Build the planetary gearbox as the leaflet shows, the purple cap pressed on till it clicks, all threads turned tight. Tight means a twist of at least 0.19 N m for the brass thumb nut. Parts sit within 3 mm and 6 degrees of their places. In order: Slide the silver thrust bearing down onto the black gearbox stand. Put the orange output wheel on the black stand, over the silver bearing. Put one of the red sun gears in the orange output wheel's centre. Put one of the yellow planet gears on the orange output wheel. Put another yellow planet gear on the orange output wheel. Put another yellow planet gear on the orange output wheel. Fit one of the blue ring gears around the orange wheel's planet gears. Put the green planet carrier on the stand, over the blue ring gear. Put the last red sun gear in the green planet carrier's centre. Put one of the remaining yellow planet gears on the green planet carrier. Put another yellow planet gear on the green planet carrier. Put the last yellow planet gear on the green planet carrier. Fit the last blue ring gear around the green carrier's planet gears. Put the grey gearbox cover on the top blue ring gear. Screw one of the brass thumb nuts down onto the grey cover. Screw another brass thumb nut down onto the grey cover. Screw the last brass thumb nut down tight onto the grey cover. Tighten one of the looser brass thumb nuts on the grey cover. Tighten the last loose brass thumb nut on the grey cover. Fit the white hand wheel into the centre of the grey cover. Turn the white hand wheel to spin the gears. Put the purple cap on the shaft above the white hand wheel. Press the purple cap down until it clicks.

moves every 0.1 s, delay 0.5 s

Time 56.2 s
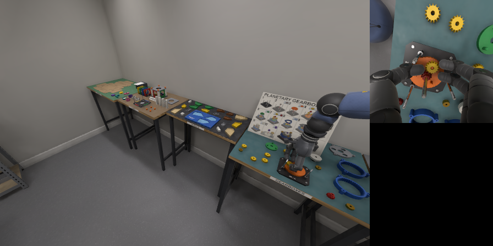C534 R644647368498600503542498591029t500474658i515526660m485526660e689518276

R486492517499471500500e494499523
R485500519500467500500e494504526
R484504518500467500500
R484507518500467499500
R484513517500467499500
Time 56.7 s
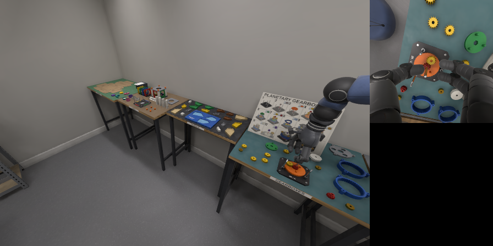C534 R643631370499600502534498594030t500473658i515526660m485526660e686509274

R484518517501468500500
R485522517501469500500
R488525515501472500500
R490523512501478501500
R492517508501484501500
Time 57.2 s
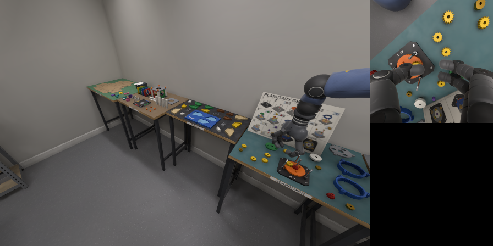C534 R635633380500600500473500596030t500473658i515526660m485526660e679504288

R496508503501491500500
R498501500
hold
hold
R500502500
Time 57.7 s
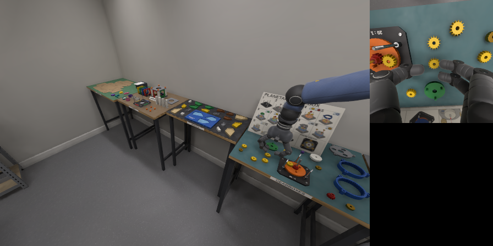C534 R628646389500600499429501570030t500473658i515526660m485526660e671502305

R500506500
R499509499
R499509499501500500500
R500505499
R500500499
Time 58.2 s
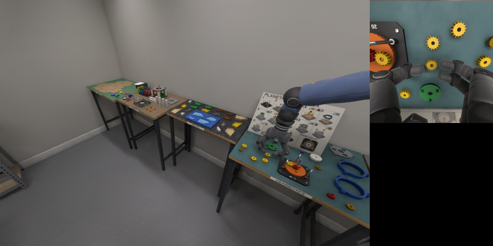C534 R627648390500600500425500567030t500473658i515526660m485526660e670502308

hold
hold
Rt500507500i500495500m500495500
hold
Ri500495500
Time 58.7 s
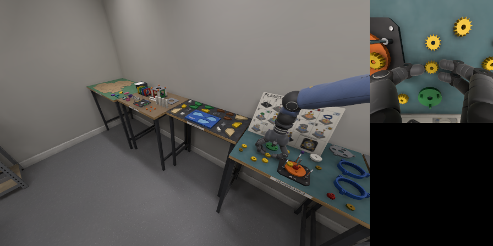C534 R627653390500600500425500567030t500473658i515526660m485526660e670505309

Ri500495500m500495500
Rt500498499i500499499m500499499
Rt500500499i500498499m500498499
R499498499t500501498
R499495499t500503499i500498499m500498499
R499488499
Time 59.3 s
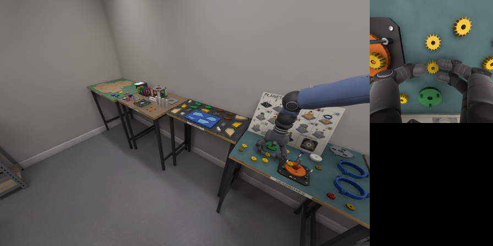C534 R627652390500600500425500567020t500479659i515522660m485522660e670505309

R499479499
R500471498i500497499
R500467497500499500500e498485489
R503467491500495500500
R507469483499489500500
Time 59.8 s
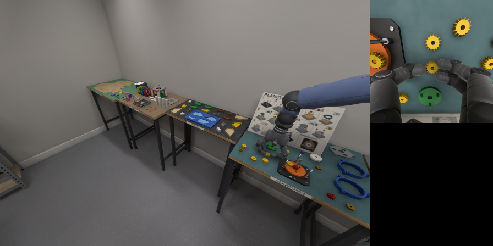C534 R627651390500600500425500567020t500478658i515521660m485521660e670505309

R512472476499484500500
R514473474500481500500e498475471
R514474471500480500500e484456473
R517477466500477499500e481454470
R521484459499472499500e491469464
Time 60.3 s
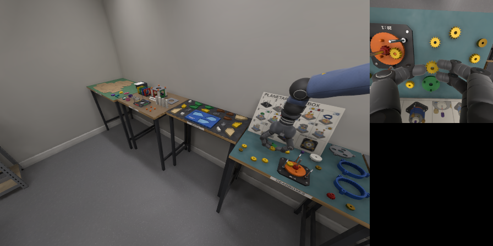C534 R629636387500600501422499562020t500478658i515521660m485521660e671497301

R522492459499472500500e499484464
R520498463499475500500
R514510474499482500500e511508482
R506522486500490500500e516521498
R502531495
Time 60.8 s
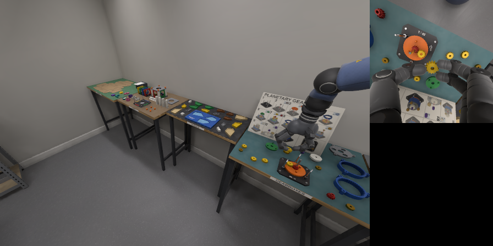C534 R638623371500600501404500527020t500478658i515521660m485521660e668480283

R499532499
R498527499
R499519498
R499510498
R499502499
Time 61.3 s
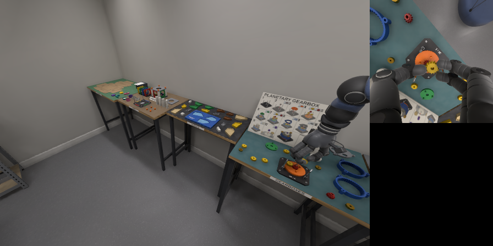C534 R646629358499600500400499493020t500478658i515520660m485521660e670479270

hold
hold
R500501500499498499500
R501504500498496499500
R500506500
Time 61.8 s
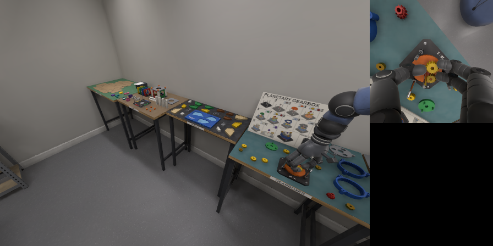C534 R645641357500600500400500493020t500478658i515520660m485521660e675487275

R500505499
R499504499
R499504499
R499505499
R499504499
R499501499
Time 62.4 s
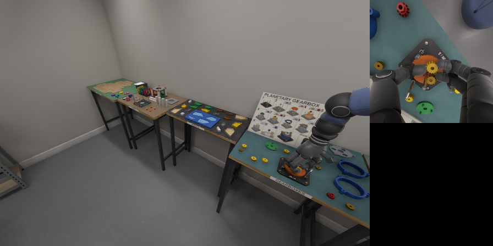C534 R646643358501600498401501489020t500478658i515520660m485521660e675489278

hold
hold
Rt500502499i500499500m500499500
Rt500501500i500499500m500499500
Rt500498500i500502500m500502500
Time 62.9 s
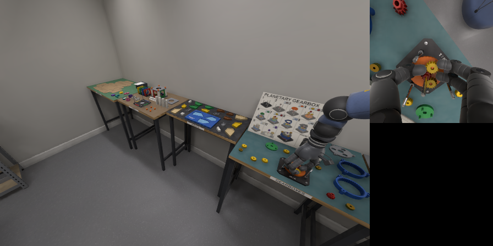C534 R646646358501600498401501489020t500478658i515520660m485521660e676491279

Rt500497500i500503500m500503500
Rt500495500i500505500m500504500
hold
Rm500502500
hold
R499492499
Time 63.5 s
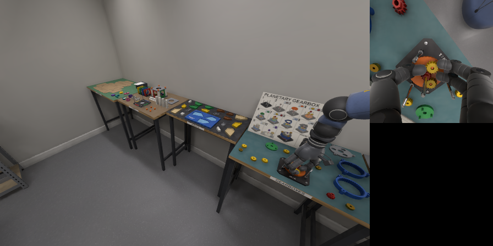C534 R646647358501600498401501489022t500477659i515521660m485521660e676491279

R499481499e494488496
R499470499
R499463499
R495465502500493500500
R489476508500482500500
R481488515500469500500e487490518
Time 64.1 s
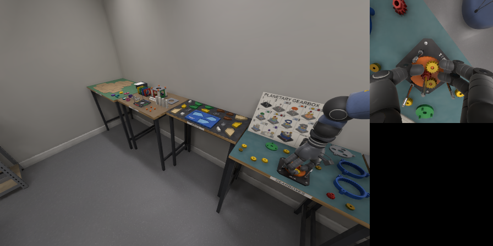C534 R646646358501600498401500489030t500473658i515526660m485525660e676490279

R474496520500459500500e485492528
R471501522500454501500e485494532
R470504522501452501500e484496534
R471511521501454501500e485500536
R473522520501456502500e486508540
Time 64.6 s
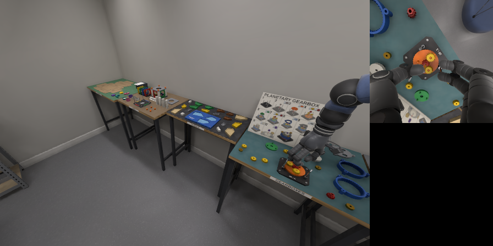C534 R644630360501600499403501477030t500473658i515526660m485525660e670479275

R476529518501462502500
R480529514501468501500
R485524511501475501500
R488518507501481501500
R492510504501488501500
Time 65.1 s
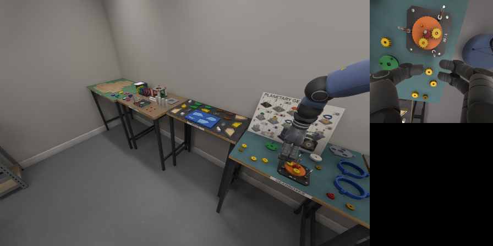C534 R629632371502600500453500412030t500473658i515526660m485525660e659475293

R496503501
hold
R500498499500500500500
hold
R499499499
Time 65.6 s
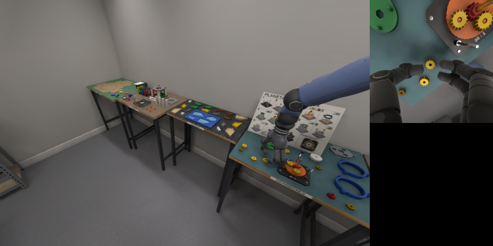C534 R619646379500600499509499400030t500473658i515526660m485525660e652480311

R500501499
R501504498
R501508498
R500510499
R499508499
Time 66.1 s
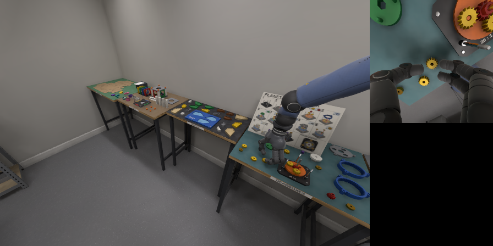C534 R618648380500600500513500401030t500473658i515526660m485525660e652480312

hold
hold
hold
Rt500506500i500495500m500495500
hold
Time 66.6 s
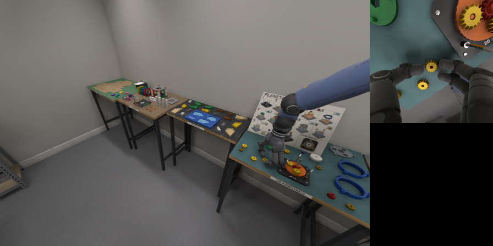C534 R618651380500600500513500401030t500473658i515526660m485525660e653483314

Ri500495500m500495500
Rt500503500i500495500m500495500
Rt500498500i500499500m500499500
Rt500500499i500498499m500499499
Rt500502498m500499498
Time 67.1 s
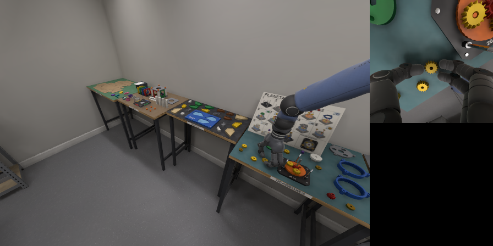C534 R618652379500600500513500401028t500474659i515525660m485524660e653484315

Rt500503499i500497499m500497499
R499497499t500503499
R499495499
R500489499
R500480499
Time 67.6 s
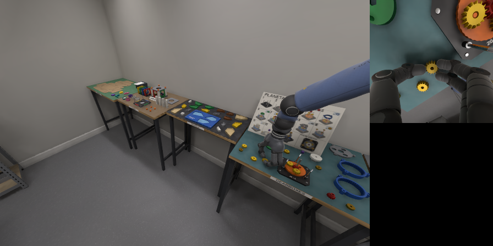C534 R618652379500600500513500401020t500477659i515520660m485520660e653484315

R499470499
R498462499e494479484
R500460499e494479482
R502464498500499499500e508493479
R510471494500496500500e518503475
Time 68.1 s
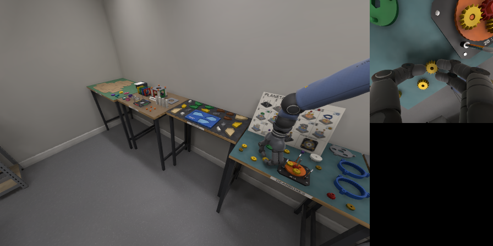C534 R619650379500600500513500401020t500477659i515520660m485520660e653482313

R522476490500492500500e515499473
R532480485500488500500e509494472
R539484482499485500500
R544488480499484499500
R545493479500483499500
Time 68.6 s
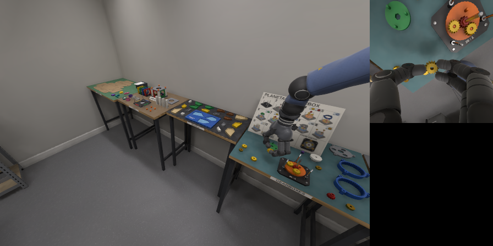C534 R620631379500600501514501401020t500477659i515520660m485519660e653473302

R543497480500484500500
R538499483500486500500
R526507487500490499500
R512520493500495499500
R504529497e509517517
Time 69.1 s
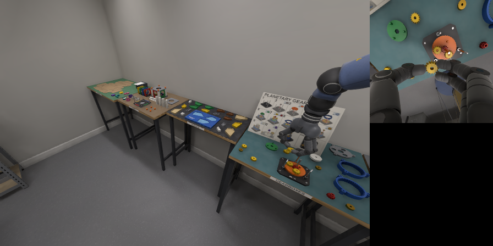C534 R640623371500600500539500408020t500477659i515520660m485519660e659470285

R501532499e509519519
R500527499500500499500e510520515
R499521498
R498512498
R498504499
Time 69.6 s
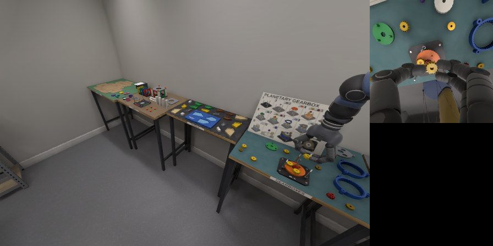C534 R655629365499600500556501417020t500477659i515520660m485519660e662471277

hold
hold
hold
R499501499500497500500
R499504500500495499500
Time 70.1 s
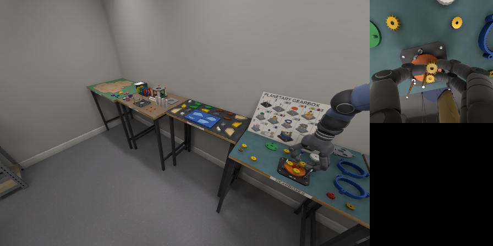C534 R655641364500600500556500417020t500477659i515520660m485519660e666478284

R499505500
R499505499500499500500
R499504498
R500504498
R500504499
R499504499
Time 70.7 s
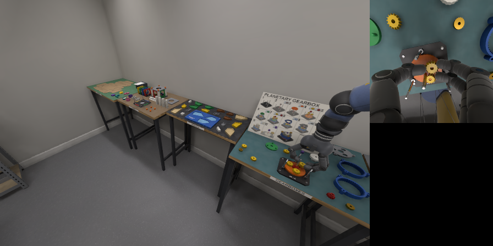C534 R655642364500600500559500420020t500477659i515520660m485519660e666479285

hold
R499499499
hold
hold
hold
